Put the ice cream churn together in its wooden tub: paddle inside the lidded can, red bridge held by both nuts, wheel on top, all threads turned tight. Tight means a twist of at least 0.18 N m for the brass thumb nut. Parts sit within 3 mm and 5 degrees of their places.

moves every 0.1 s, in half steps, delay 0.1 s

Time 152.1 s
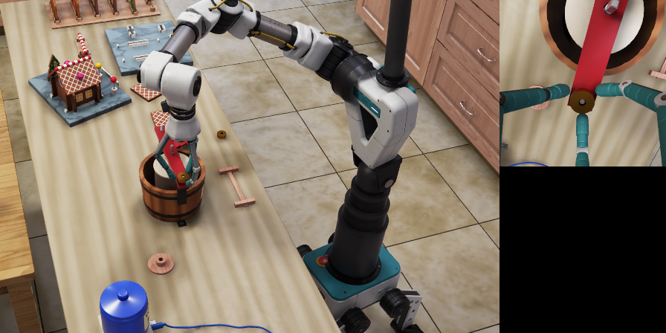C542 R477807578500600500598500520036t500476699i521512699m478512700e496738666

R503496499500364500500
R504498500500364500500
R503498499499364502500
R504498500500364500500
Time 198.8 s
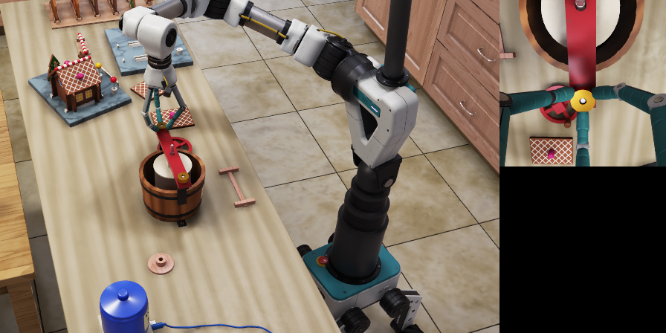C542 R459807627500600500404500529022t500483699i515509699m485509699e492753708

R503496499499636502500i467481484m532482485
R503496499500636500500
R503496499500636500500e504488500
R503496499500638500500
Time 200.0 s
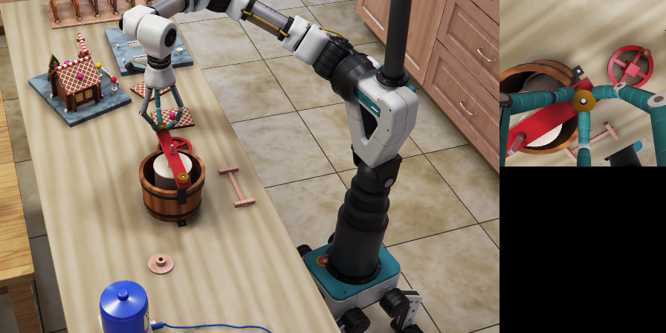C542 R459807627500600500573500568022t500484699i516509699m486510699e494747708

R504496500502562501500i465484484m530479484
R504496500500562500500
R503496499500556500500i464486484m528478485e503494502
R504496500500490500500i463488484m527477485
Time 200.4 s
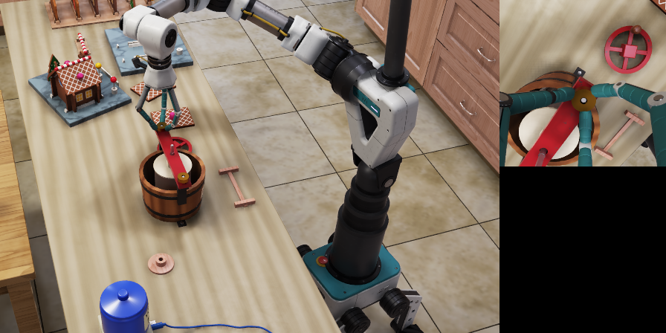C542 R459807627500600500593500537022t500483699i517507700m488512699e495746708

R504496500
Ri462489484m526476486
hold
Ri464485483
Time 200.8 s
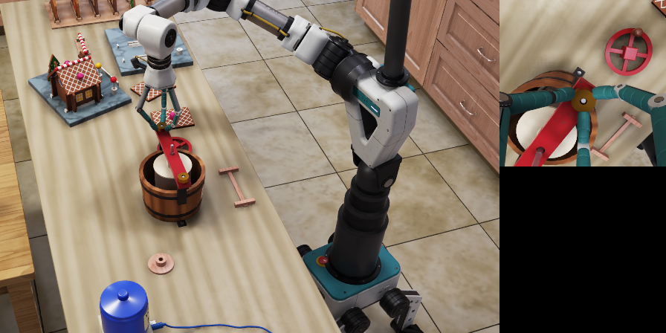C542 R459807627500600500589500545022t500484699i515510699m485510699e495746708

R504498500500502500500t500526490i462484482m531477484
R504498500500510500500t500527489i461484481m532477483
R504498500500518500500t500528489i460484481
R504498500500524500500
R504498500500524500500i461485482m532476483
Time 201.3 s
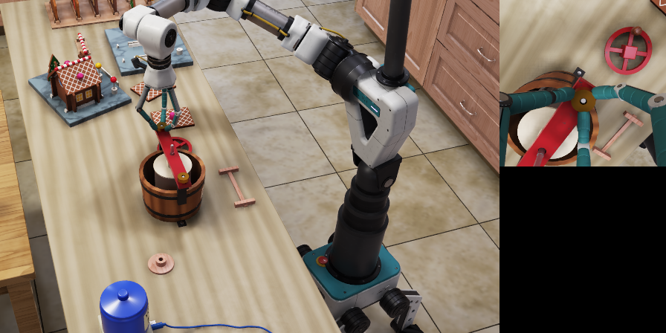C542 R459807627500600500591500541022t500483699i515509699m486510699e495746708

R504498500500518500500
Ri459487482m530474483
hold
hold
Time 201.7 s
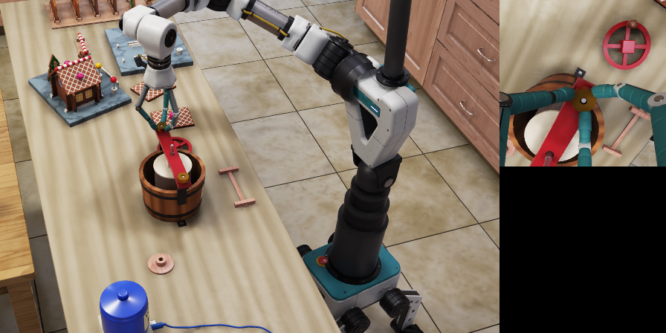C542 R459807627500600500595500531022t500484699i516508699m487511699e495746708

R504500500t500520493i471489489m522482490
Rt500506499i491497498m506494498
Rt500499500i500501500m499500500
Rt500499500i501501500m499501500
Rt500499500i501502500m498501500
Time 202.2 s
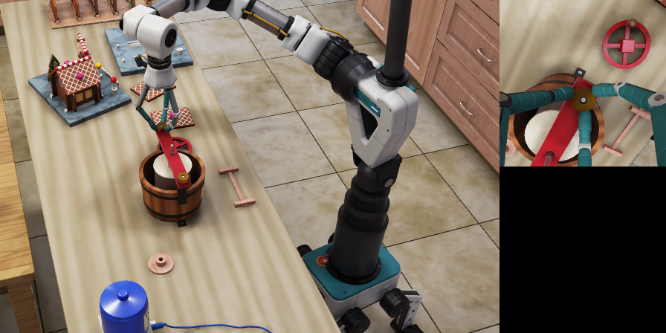C542 R459807627500600500595500531026t500481699i518508700m485512699e495746708

Rt500499500i501502500m498501500
Rt500495500i504503500m495502500
Rt500494499m495501500
Rt500495500m496500500
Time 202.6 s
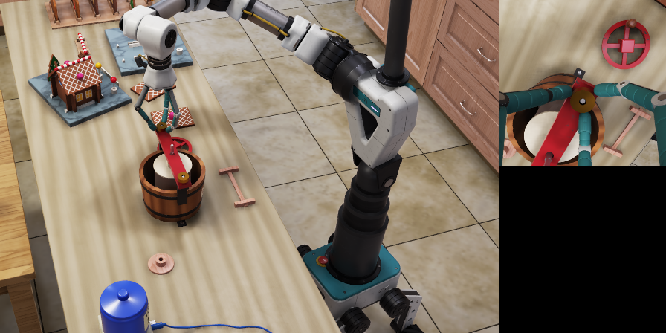C542 R459807627501600500595500531033t500477699i521511700m482513699e495746708

R503498499t500498500m498499500
R504490500
R504474500501500503500t500501500m499500500
R508460510499500509500t500495500i504503499m494503500
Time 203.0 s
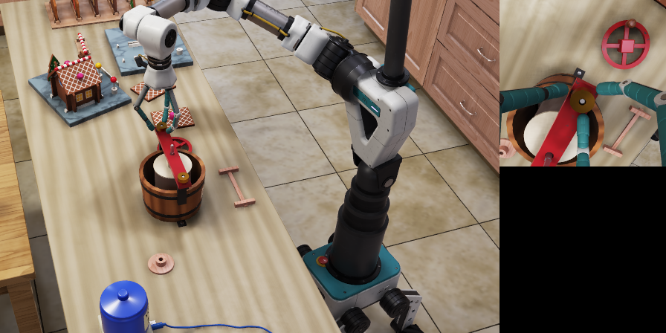C542 R459807628500600500595500531038t500474699i523512700m479513699e495746708

R517460526495500520500t500489500i509506499m490506500
R527472541491500532500t500485500i513509499m486508500
R531486546487500539500t500484500i515509500m485508500
R530500543486500543500t500483500i515509500m485508500
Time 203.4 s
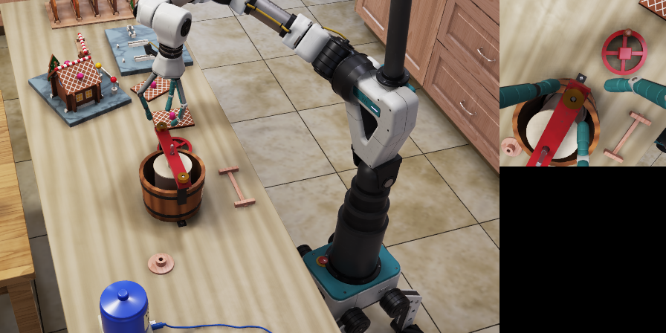C542 R461801632487599496594513530065t500461699i533519699m467520699e498744715

R527514541488500544500t500483500i515509500m485509500
R527524544488500544500t500484500i515508500m486508500
R528534547488500544500
R529550550488498540500i505503500m495503500
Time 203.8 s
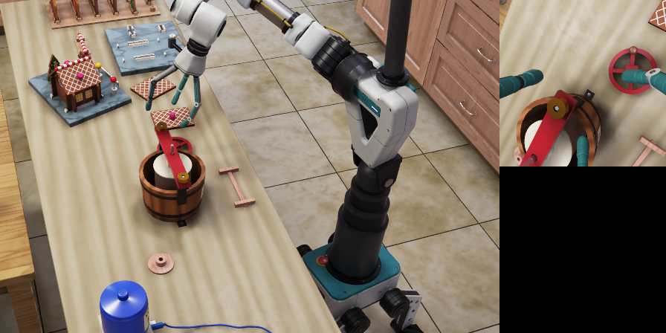C542 R464804640461591489587541528109t500439699i552530699m448530700e505749732

R529572554491498534500i501501500
R524588554
R518594548504500498500e530562552
R508586533509500477500e511534520
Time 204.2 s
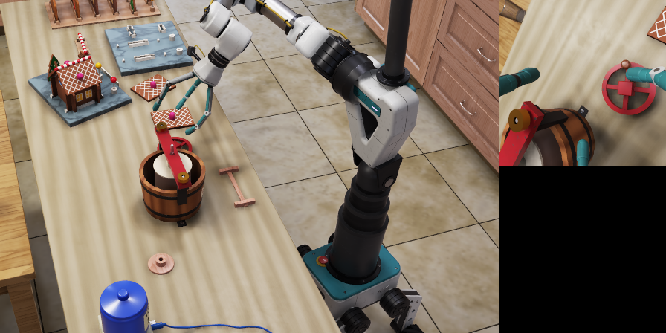C542 R467816649445582484578557526114t500437699i555532699m445532700e512762747

R499574521512500463500e495510497
R496562511513500459500
R493556508514498460500
R491550504512498468500
